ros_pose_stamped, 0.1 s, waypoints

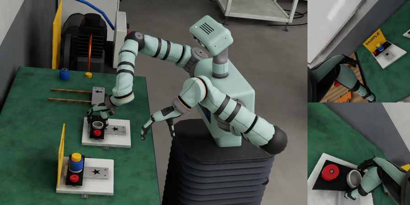R 558 -38 45, 0 0 -100, 77 -64 0, 69, tips 13 0 104, 18 79 105, 3 84 105. L 438 400 291, 0 0 -100, -100 0 0, 81, tips 13 10 103, 18 -89 104, 3 -90 105. Base. Camera 844 1564 1121, -27 -82 -50, -96 23 13
right_pose: {position: {x: 0.5578, y: -0.0378, z: 0.0455}, orientation: {x: -0.907, y: -0.422, z: 0.000, w: 0.001}}
right_gripper: {position: 0.0690}
right_thumb: {thumb_x: 0.0129, thumb_y: -0.0003, thumb_z: 0.1044}
right_index: {index_x: 0.0180, index_y: 0.0790, index_z: 0.1054}
right_middle: {middle_x: 0.0035, middle_y: 0.0837, middle_z: 0.1047}
left_pose: {position: {x: 0.4376, y: 0.3996, z: 0.2912}, orientation: {x: 0.708, y: -0.706, z: 0.001, w: 0.000}}
left_gripper: {position: 0.0806}
left_thumb: {thumb_x: 0.0127, thumb_y: 0.0103, thumb_z: 0.1033}
left_index: {index_x: 0.0178, index_y: -0.0890, index_z: 0.1043}
left_middle: {middle_x: 0.0034, middle_y: -0.0895, middle_z: 0.1052}
base: {forward: 0.0000, left: 0.0000, turn_left: 0.000}

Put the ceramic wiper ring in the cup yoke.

right_pose: {position: {x: 0.5588, y: -0.0427, z: 0.0793}, orientation: {x: -0.907, y: -0.422, z: 0.000, w: 0.001}}
right_gripper: {position: 0.0659}
right_thumb: {thumb_x: 0.0130, thumb_y: -0.0009, thumb_z: 0.1044}
right_index: {index_x: 0.0180, index_y: 0.0788, index_z: 0.1054}
right_middle: {middle_x: 0.0035, middle_y: 0.0781, middle_z: 0.1053}
left_pose: {position: {x: 0.4371, y: 0.3989, z: 0.2916}, orientation: {x: 0.707, y: -0.707, z: 0.000, w: 0.001}}
base: {forward: -0.0001, left: 0.0000, turn_left: 0.000}
